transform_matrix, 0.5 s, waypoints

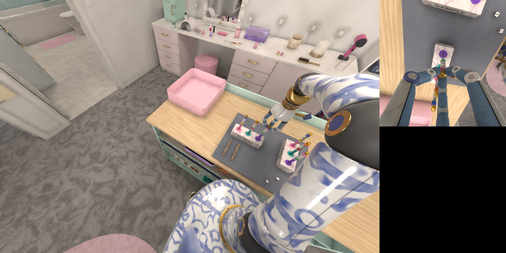R 521 52 191, 1 0 -100, -95 32 -1, 11, tips 0 -14 147, 12 7 147, -11 6 147. Base. Camera -1 190 716, 47 31 -83, 55 -83 0
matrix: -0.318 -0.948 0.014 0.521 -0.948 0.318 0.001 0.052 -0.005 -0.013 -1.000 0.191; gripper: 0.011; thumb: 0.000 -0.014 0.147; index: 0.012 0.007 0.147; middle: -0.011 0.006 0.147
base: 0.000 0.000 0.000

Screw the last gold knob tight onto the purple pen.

matrix: -0.737 -0.676 0.010 0.520 -0.676 0.737 -0.002 0.052 -0.006 -0.009 -1.000 0.190; gripper: 0.000; thumb: 0.000 -0.012 0.146; index: 0.008 0.005 0.145; middle: -0.007 0.004 0.145
